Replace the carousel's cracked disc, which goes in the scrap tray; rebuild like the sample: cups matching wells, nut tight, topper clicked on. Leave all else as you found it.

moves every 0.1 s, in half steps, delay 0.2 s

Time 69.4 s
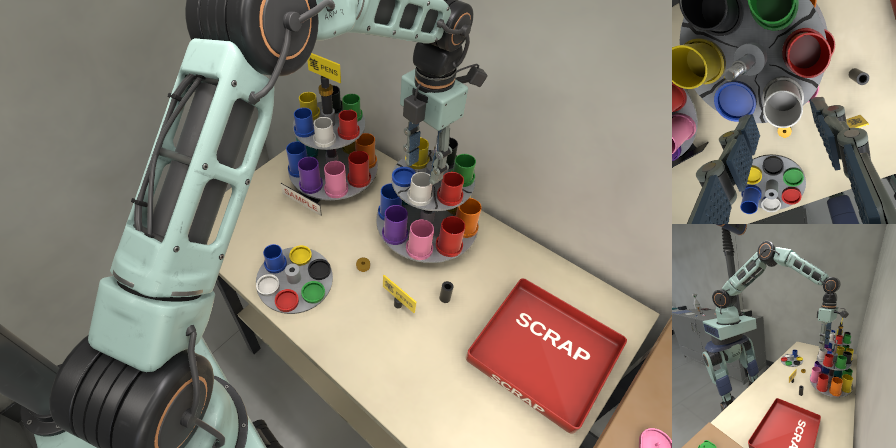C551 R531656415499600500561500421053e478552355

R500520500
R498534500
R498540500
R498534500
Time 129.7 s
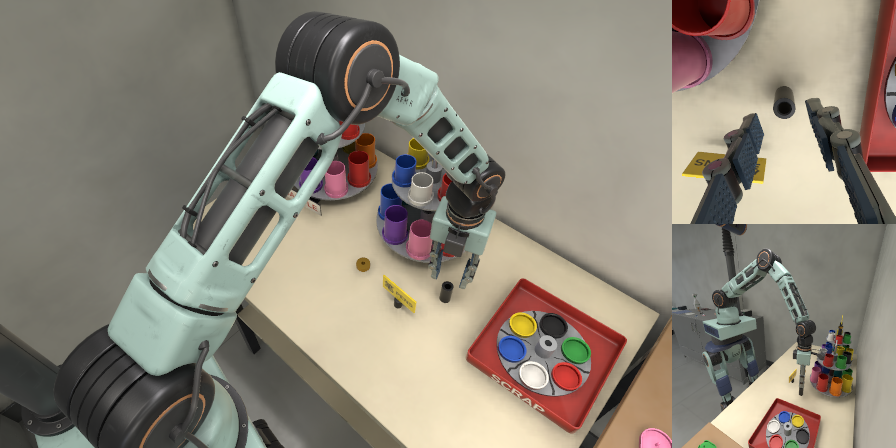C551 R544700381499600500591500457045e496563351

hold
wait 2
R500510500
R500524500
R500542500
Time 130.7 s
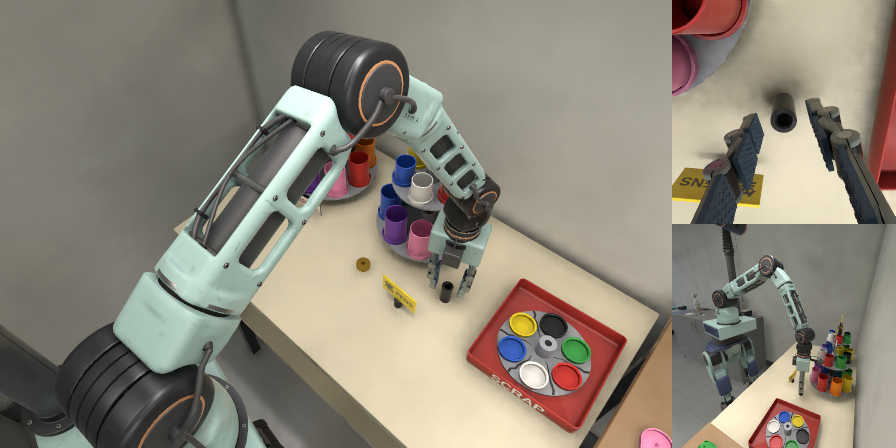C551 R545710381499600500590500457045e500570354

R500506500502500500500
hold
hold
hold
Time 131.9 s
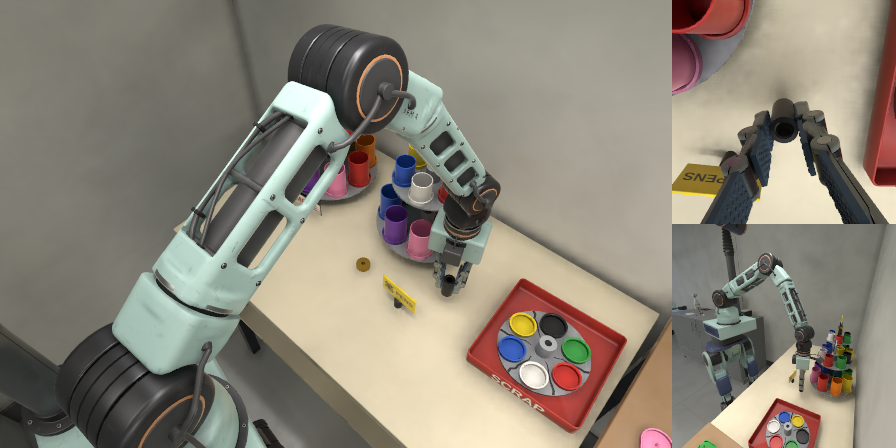C551 R545701381500600500591500459023e497563351

R498384517500480502500
R497384523498480502500
R499388531498480500500
R498394537500478500500
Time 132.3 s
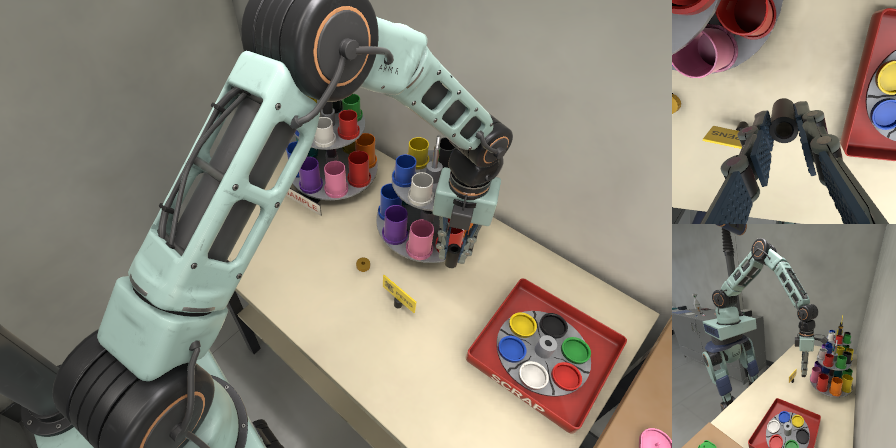C551 R544676384500600500596500472023e489549346

R496396548500478500500
R494402557498480502500
R493410569498480502500
R493416579500480500500
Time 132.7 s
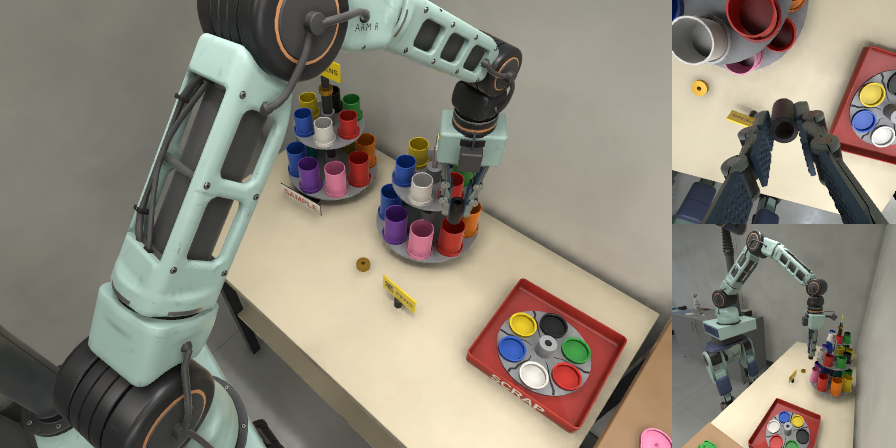C551 R543655392500600500599500486023e485544342

R493430590500480500500
R491442598500480500500
R490462596500484500500
R491476590502488500500
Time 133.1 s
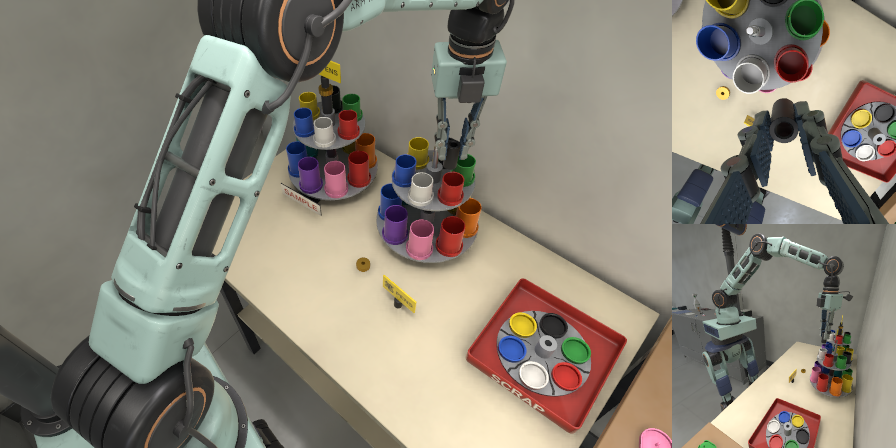C551 R541636412500600499600500503023e485549348

R494490567
R497498542
R498500519
hold
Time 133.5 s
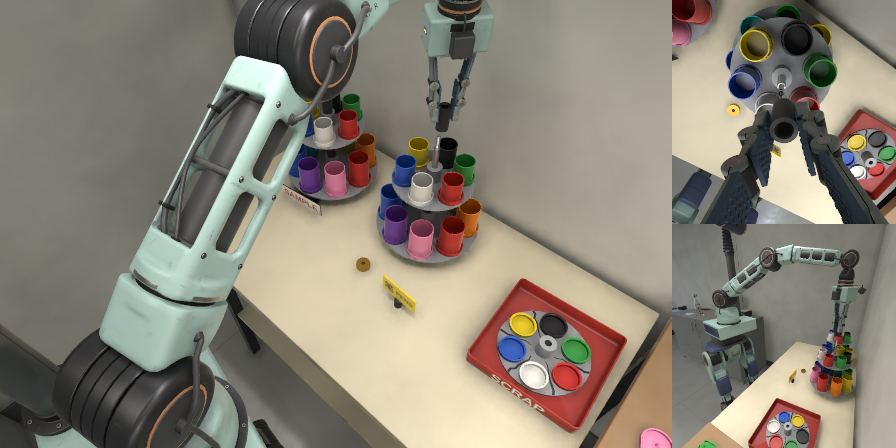C551 R539633427500600499600500508023e487561356

R500500502
hold
hold
R500502500500498500500
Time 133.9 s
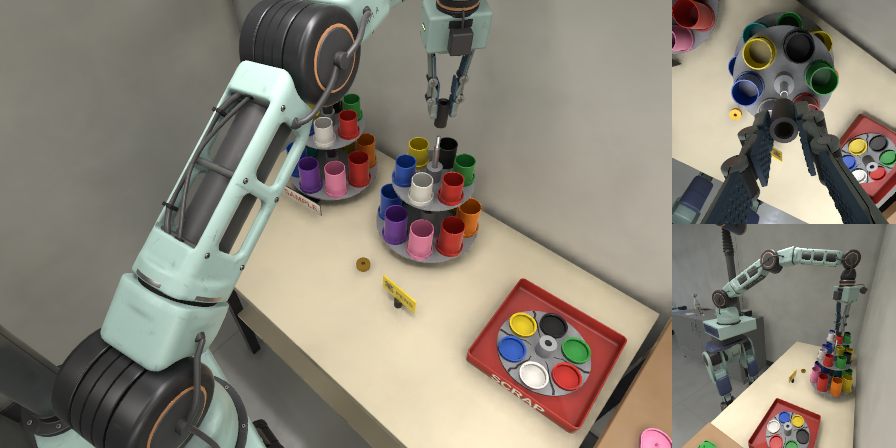C551 R539633428500600500600500508023e488561357

hold
R502506498500500500500
R502514498
R502524498
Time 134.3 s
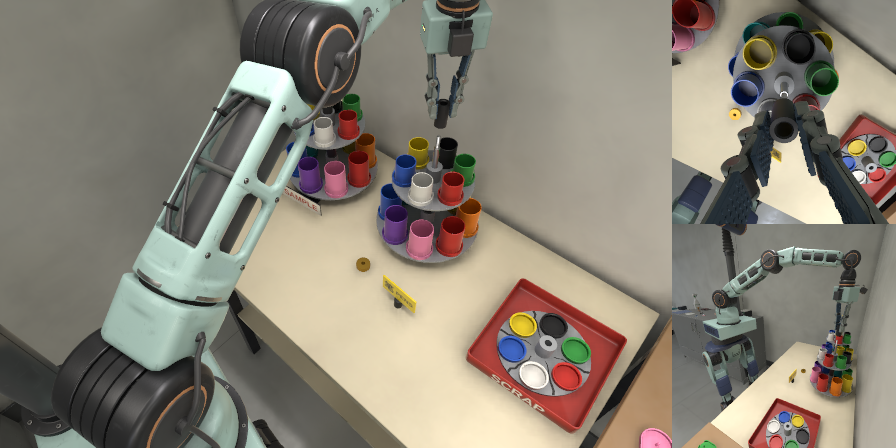C551 R539633428500600500600500509023e488561357

R500534498
R500538500
R500540500
R500536498
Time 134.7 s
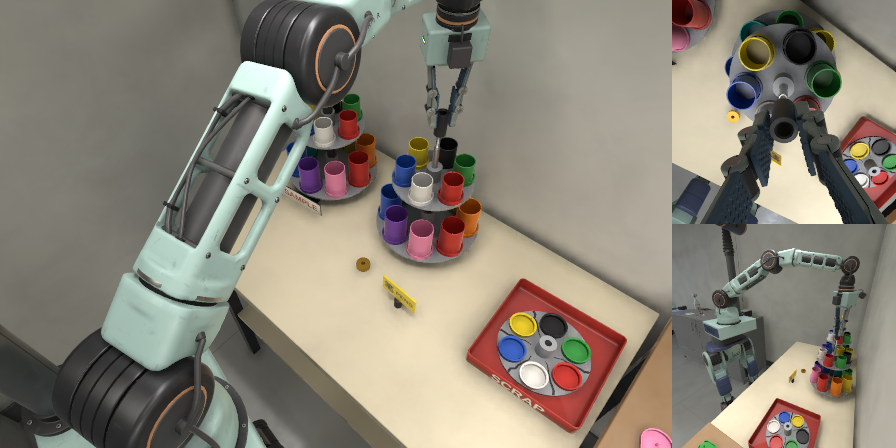C551 R539639427500600500600500509023e488562357

R500532500
R500524500e495506507
R500520500
R500514500
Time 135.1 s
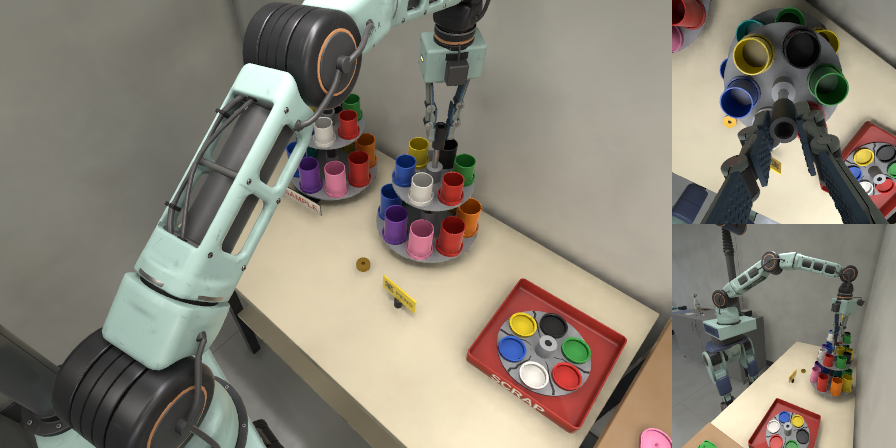C551 R539647427500600500600500509023e487563358

hold
hold
hold
R500512500
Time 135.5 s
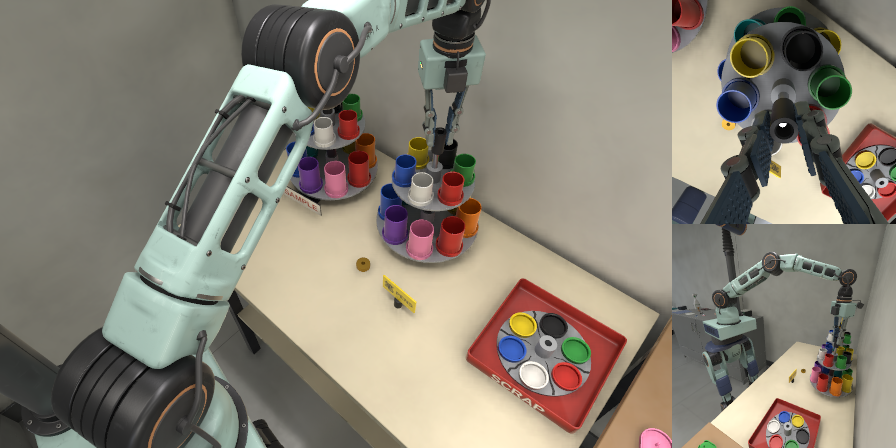C551 R539649427500600500600500509023e487564358

R500526500
R500540500
R500546500
R500538498
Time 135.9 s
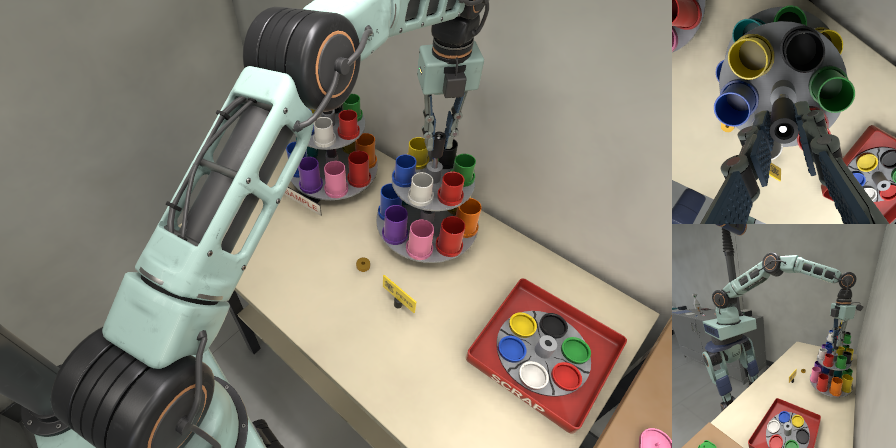C551 R539652427500600500600500509023e488564359

R502526498500500500521
R502514498
R502508500
hold
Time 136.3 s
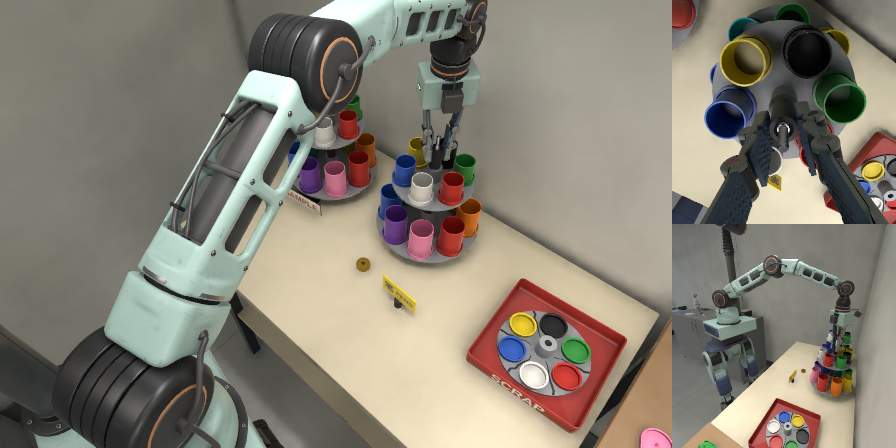C551 R540660427500600500600500509031e488567360

hold
hold
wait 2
R500488500
R500470500
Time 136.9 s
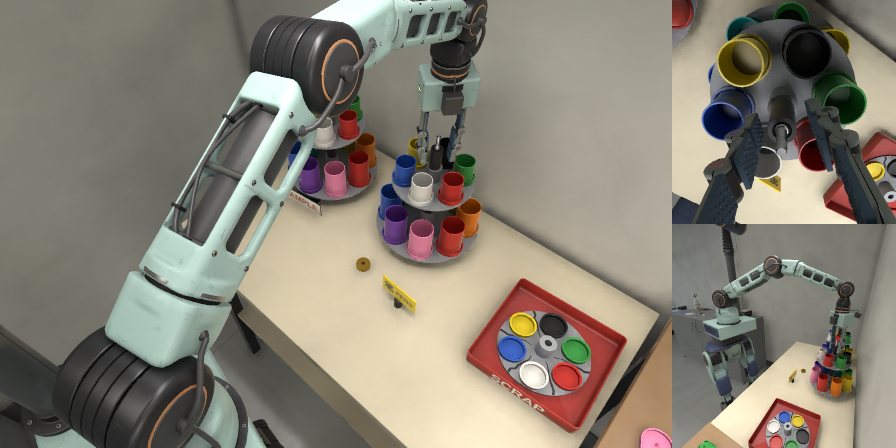C551 R539660427500600500600500509044e488567360

R500444500
R498424500
R493420495
R481430488500500500504
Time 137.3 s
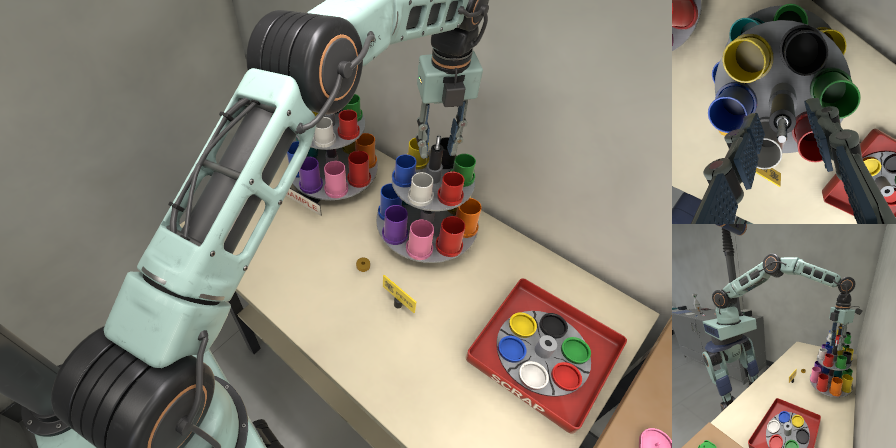C551 R540652427500600500600500509044e488563358

R457462472
R436496459498498500500
R424530451498490500500
R421556450500478500500
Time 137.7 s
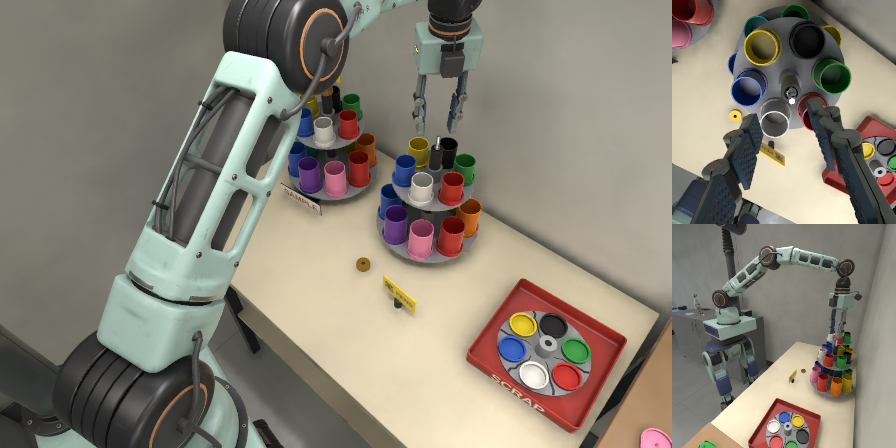C551 R535640424500600501600500509048e484555354

R426574453500456500500e469464480
R433584455498438500500
R440594460498430500500
R450600466498430502500
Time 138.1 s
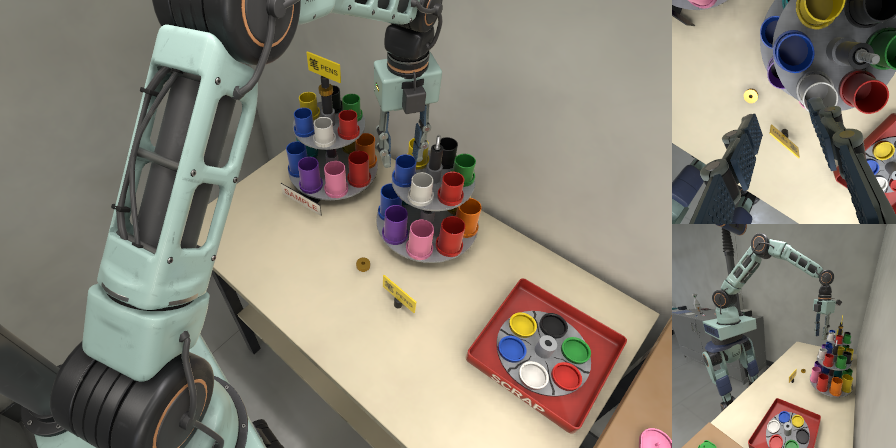C551 R519651414500600501596499527048e474543348

R459604470498430502500
R464608477500430500500
R469612480500430500500
R479606486500434500500
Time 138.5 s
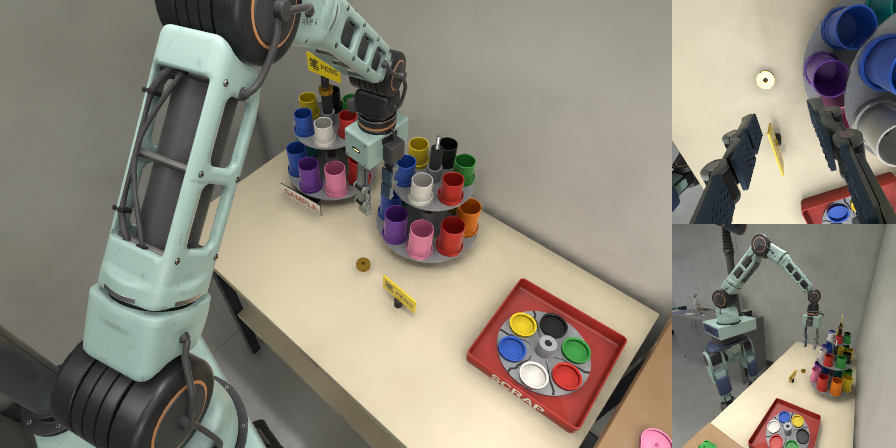C551 R507672406500600500570500572048e477544348

R488598490500446500500
R493582495500460502500
R495558497500478502500e513538522
R500536498502492500500e501524516
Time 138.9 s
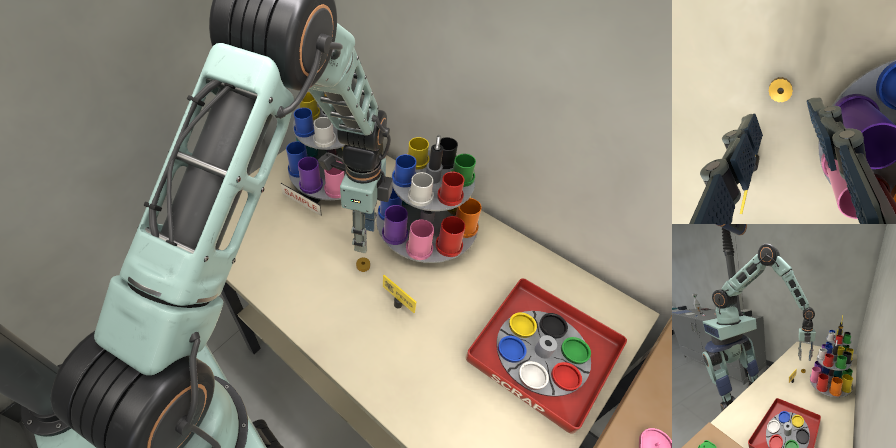C551 R502698403500600499524501597048e485558356

R498516500
hold
hold
R500510500
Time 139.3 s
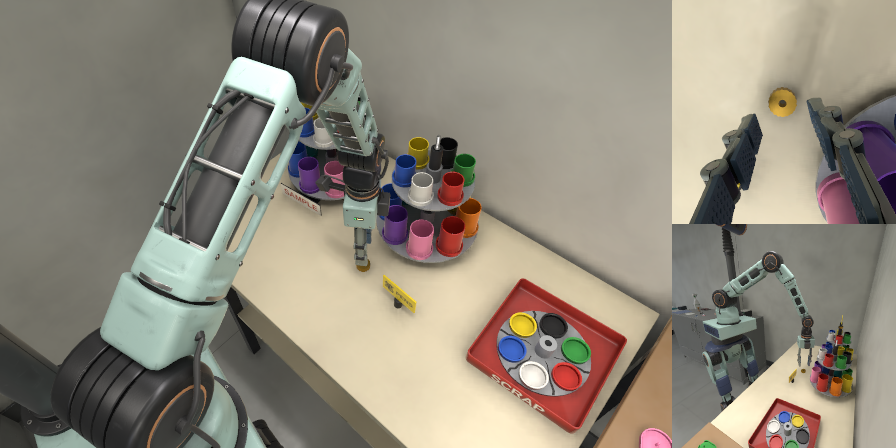C551 R502705403500600500517500598048e485561358

R500524500
R502542498
R502554500
R500548500
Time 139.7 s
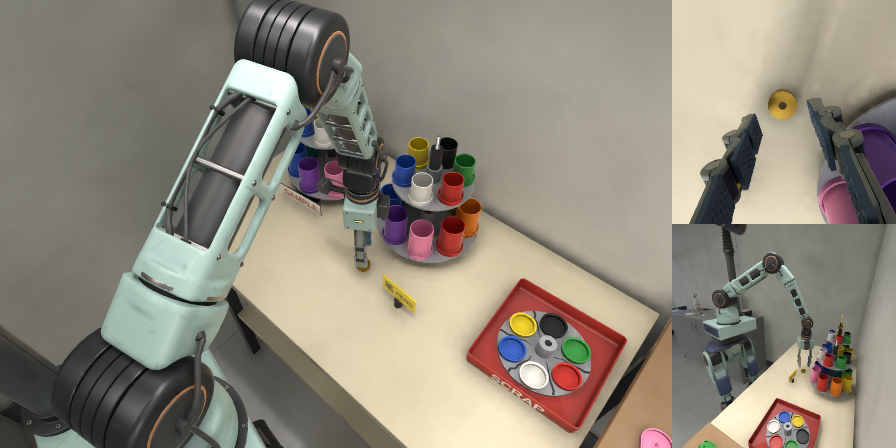C551 R502709403500600500518500598048e486565360

R498530500500500500470
R500514500
R500506500
hold
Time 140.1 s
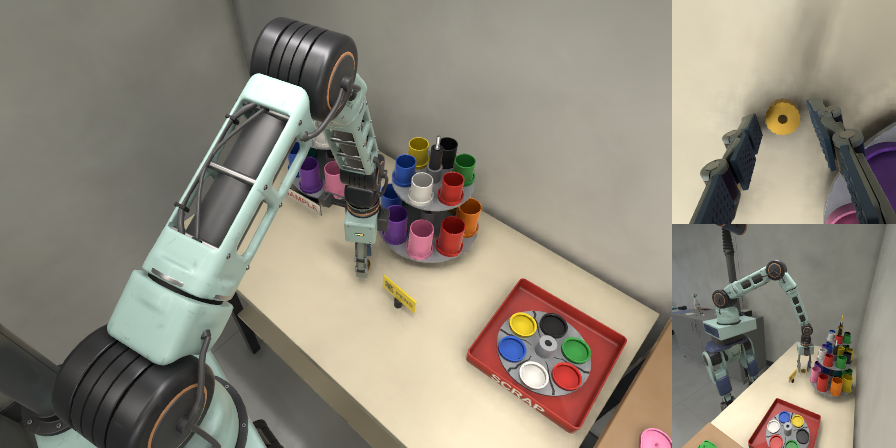C551 R502717403500600500518500598048e487570362

hold
hold
hold
R500488500
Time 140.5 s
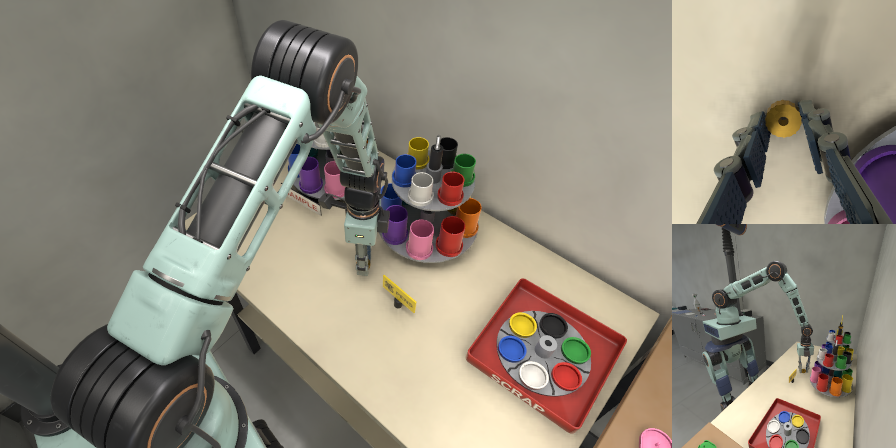C551 R502718403500600500518500598031e487571363

R500472500
R502446502500496500500
R505422503500492500500
R510404506500482500500
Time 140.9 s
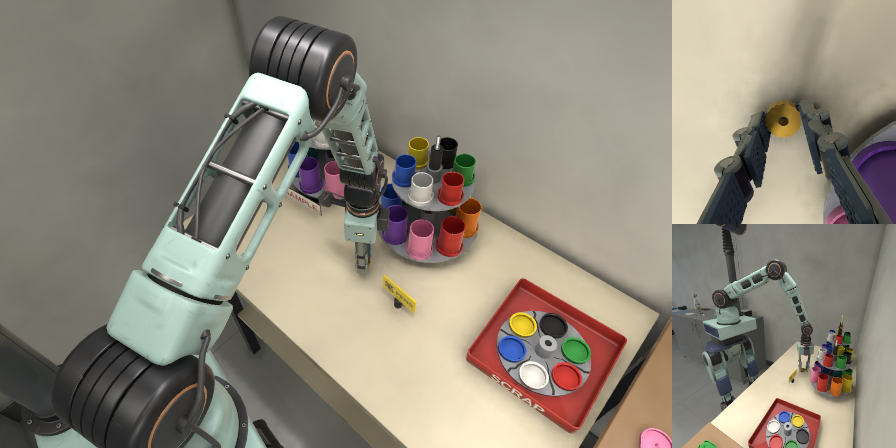C551 R502714402500600500517500598031e487566360

R517394511498474500500
R522394516498468502500
R529390520500466502500e503452456
R533396521500466500500
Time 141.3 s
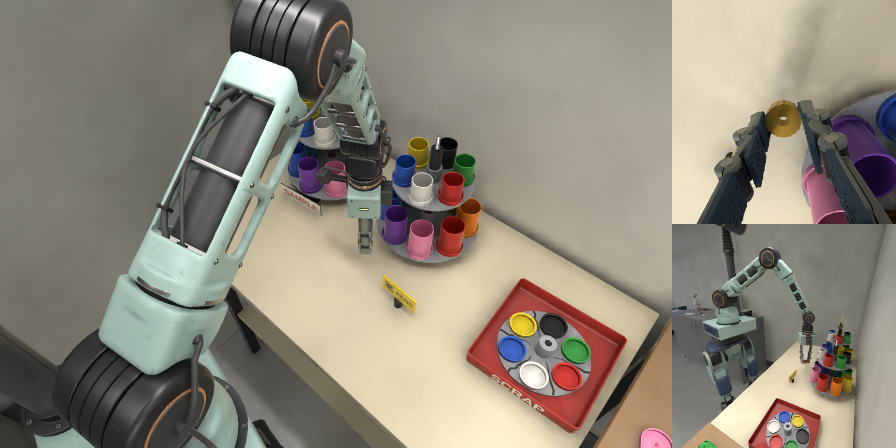C551 R504692404500600500502500600031e487553351

R536400525500466500500
R543398529500464500500
R548404531498466500500
R552408534500466500500
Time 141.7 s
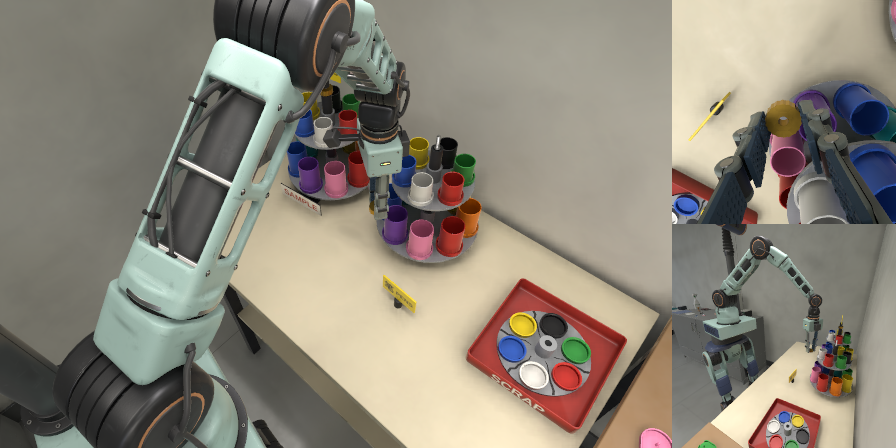C551 R511672409500600500479500598031e487547344

R555414535500466500500
R562416542500466500500
R565422545500468500500
R565446545500476500500
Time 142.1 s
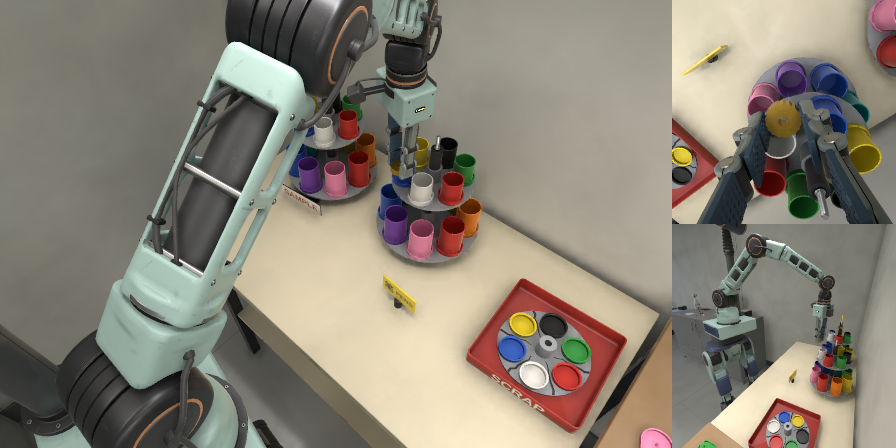C551 R522651415500600500454500589031e491546341

R563464544502484500500
R548488533502492500500
R529502518500496498500
R514506509
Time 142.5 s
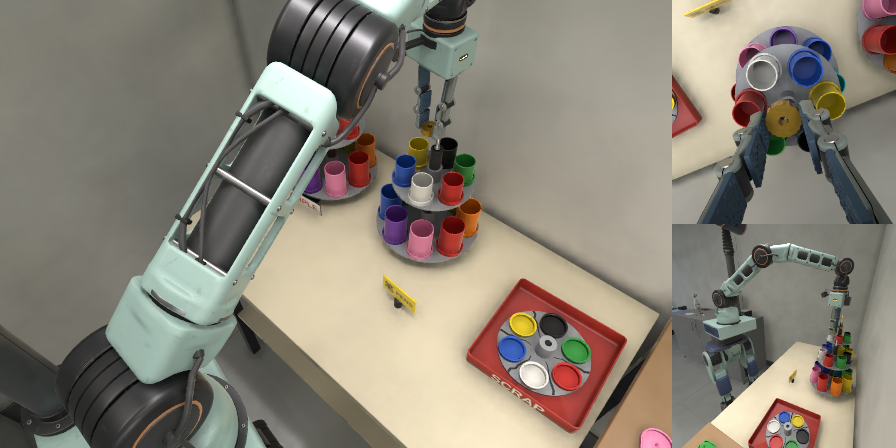C551 R537638426499600500438500578031e497560349

hold
hold
hold
R500508500
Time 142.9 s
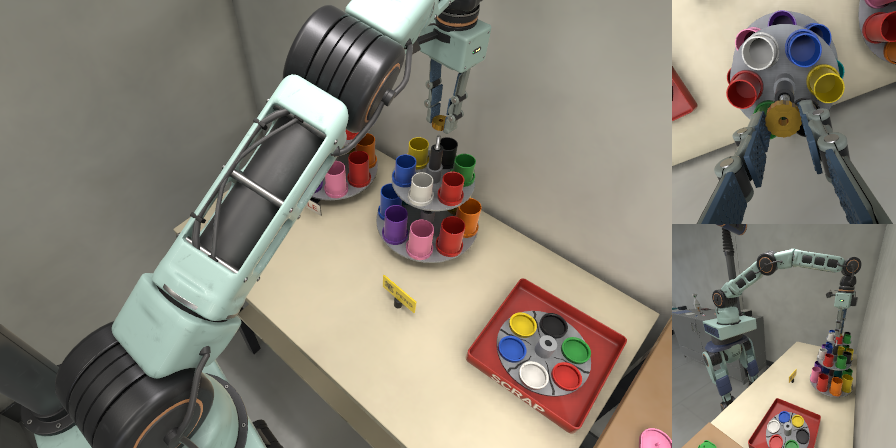C551 R540639427500600499437501578031e498563351

R500518502
R500528502
R500528502
R500526500
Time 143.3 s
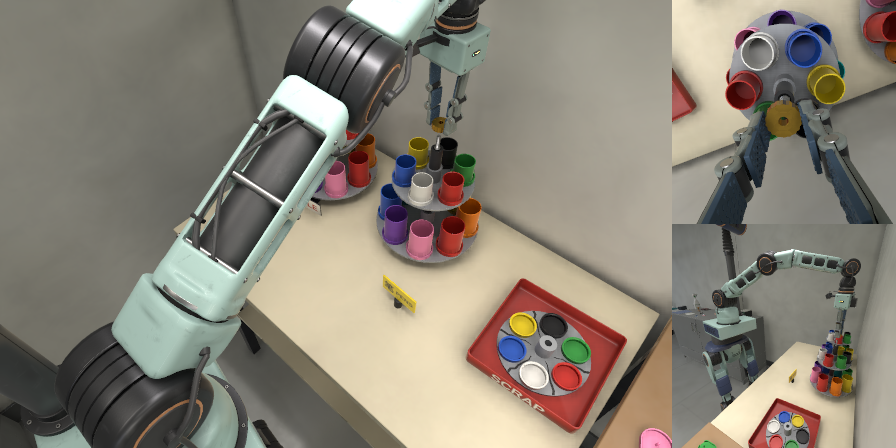C551 R540641428500600499437501578031e498564351

R500518498
R500508500
hold
hold
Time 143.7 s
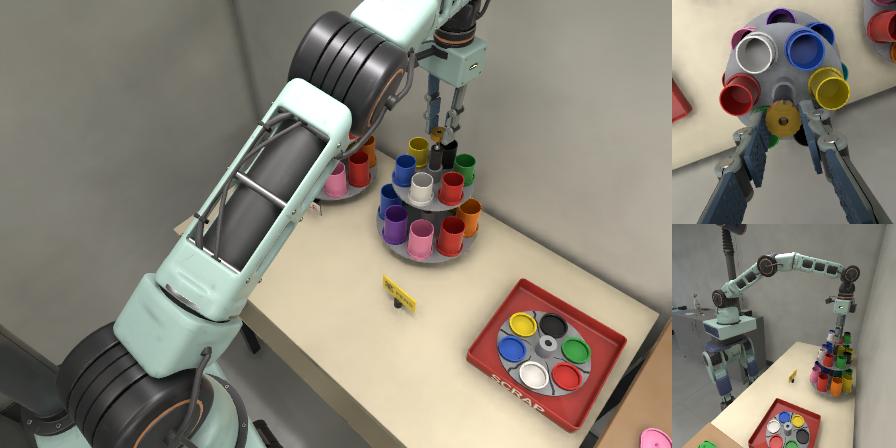C551 R540646428500600499437501578031e499565351

R500510500
R500520500
R500524498
R500520500502508500500
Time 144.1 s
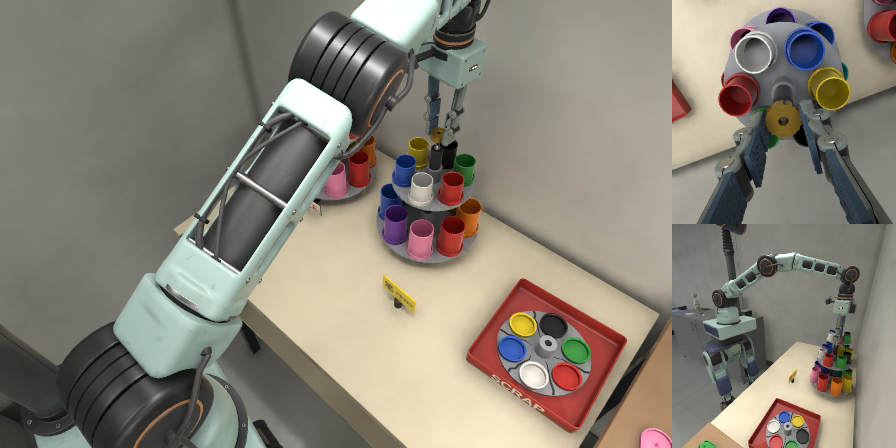C551 R540647428500600500437501578031e499565351

R500512500502548500500
R500504500500588500500
R500504500500610500500
R498504500500614500500
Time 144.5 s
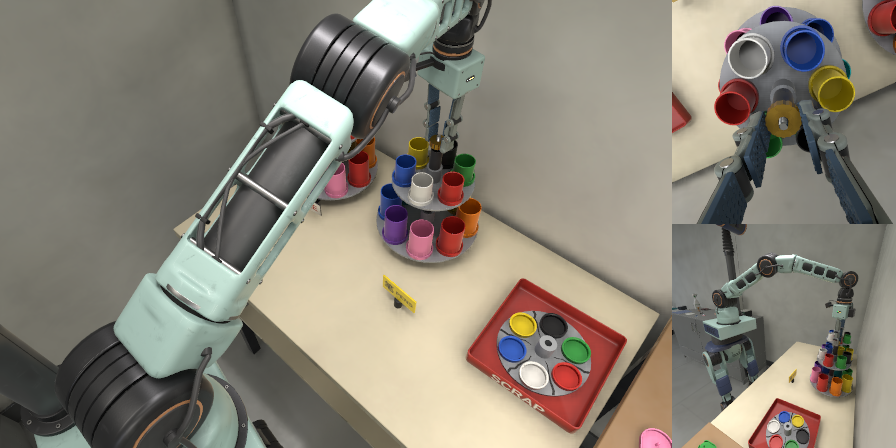C551 R540651428500600500457500590031e498565352

R498504500500612500500
R498504502500612500500
R498504502500612500500
R498504502500616500500
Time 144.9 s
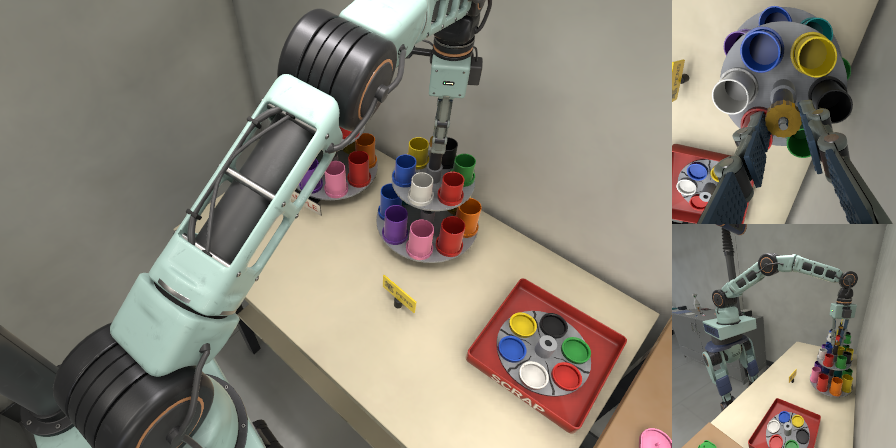C551 R540651427500600500530500595031e496564353

R501504504500614500500
R501504504500614500500
R501504504500614500500
R501504504500614500500
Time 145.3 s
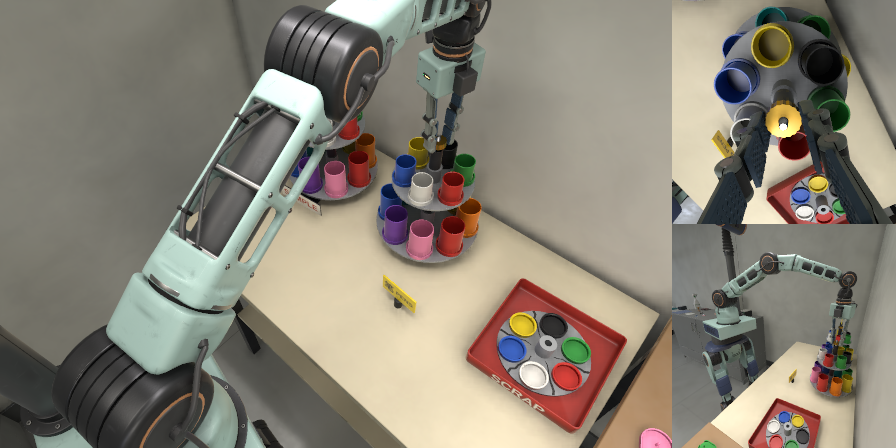C551 R540651427500600500591500541031e493564355

R503504503500612500500
R503504503500612498500e480508519
R503504503500614498500
R505504503500612498500
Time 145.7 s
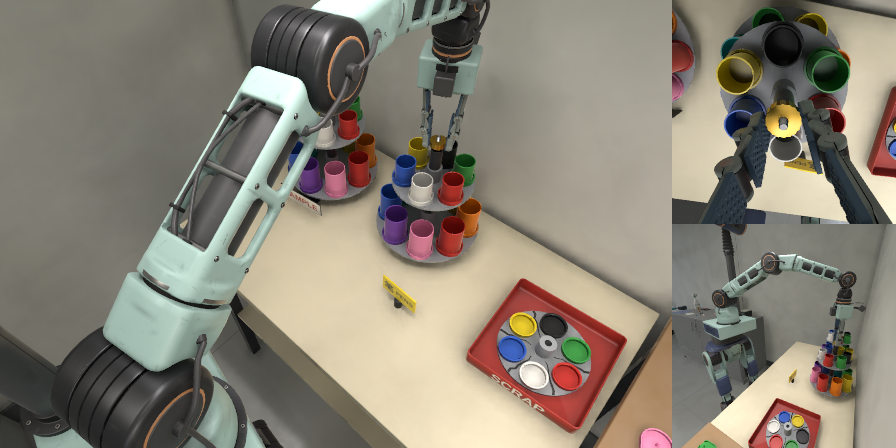C551 R539651427500600500591500459031e490564357

R505504503500616498500
R507502503500612498500
R507502503500612498500
R506502501500616498500
